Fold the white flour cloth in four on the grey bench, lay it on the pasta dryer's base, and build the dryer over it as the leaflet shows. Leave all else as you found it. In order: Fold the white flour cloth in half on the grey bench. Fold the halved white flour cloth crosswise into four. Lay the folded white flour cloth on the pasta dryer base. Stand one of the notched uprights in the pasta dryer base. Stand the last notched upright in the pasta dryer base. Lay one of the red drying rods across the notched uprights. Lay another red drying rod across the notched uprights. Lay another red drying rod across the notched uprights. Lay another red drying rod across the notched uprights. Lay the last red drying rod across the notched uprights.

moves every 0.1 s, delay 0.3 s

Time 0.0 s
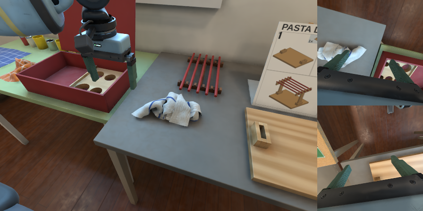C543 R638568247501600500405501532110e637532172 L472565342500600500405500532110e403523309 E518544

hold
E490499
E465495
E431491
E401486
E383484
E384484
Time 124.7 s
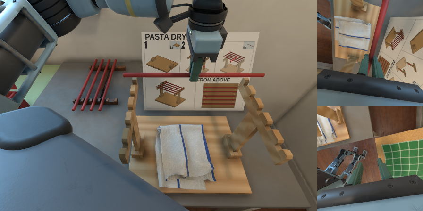C550 R616563250482598511598518500040e632537172 L526568331501600500501500600011e450527336 E531550

L500518500
L500511500
hold
hold
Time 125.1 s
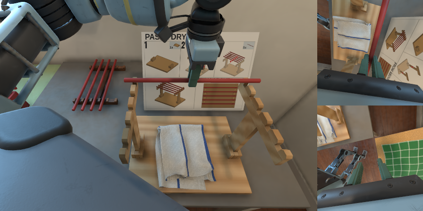C550 R616563250482598511598518500040e632537172 L525574331500600500501500600011e450531337 E531550

hold
hold
L500500500500499500515
hold
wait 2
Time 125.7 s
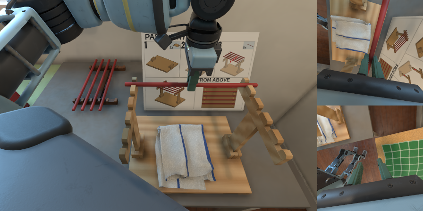C550 R616563250482598511598518500040e632537172 L525576331500600500501500600011e450531337 E531550

L500496500
L500482500
L497469503500499500500
L484469512500492500500
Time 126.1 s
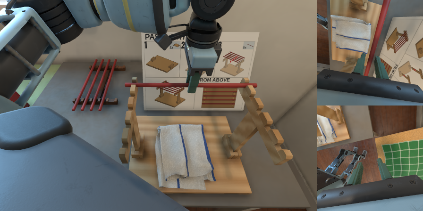C550 R616563250482598511598518500040e632537172 L525576331500600500500500600026e450531337 E531550

L470480523500483500500e472490499
L458498532500477500500e459500500
L452514537500474500500e455510500
L450521538500473501500e453512497
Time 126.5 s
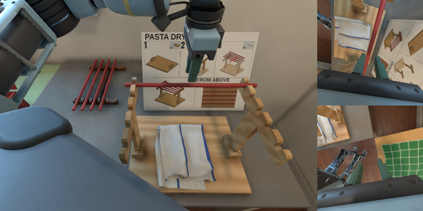C550 R616563250482598511598518500040e632537173 L521565334500600500492500600026e444526336 E531550

L451522538500473501500
L451521538500473500500
L450520538500472500500
L449521538501472500500
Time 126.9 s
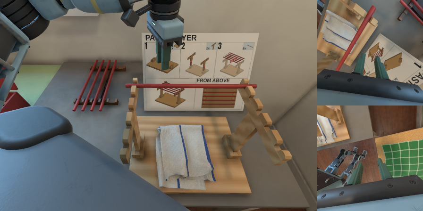C550 R616564250482598511598518500040e632537172 L501571350500600500455500589026e425531335 E531550

L450521538501473500500e470508490
L451521538500473500500
L450521538500473501500
L450521538501473501500
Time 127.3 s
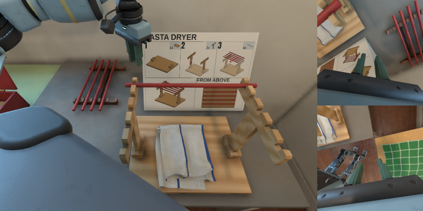C550 R616564250482598511598518500040e632537172 L479579366500600500422500563026e410537331 E531550

L452520537501474500500
L458518532501477500500
L465515527501480501500e498502499
L477510518500487500500
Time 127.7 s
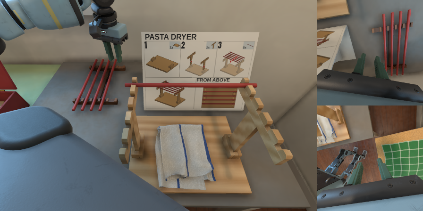C550 R616563250482598511598518500040e632537172 L457588383500600500404500527026e403541328 E531550

L487505511500493500500
L494502505501497500500
L499500501501499500500
hold
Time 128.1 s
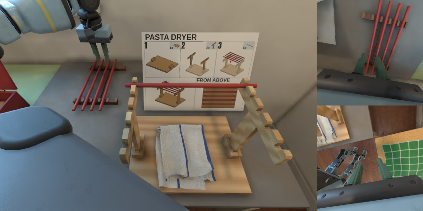C550 R616564250482598511598518500040e632537172 L444594393500600499400500502026e403542328 E531550

hold
L501513500
L501527500
L500537500
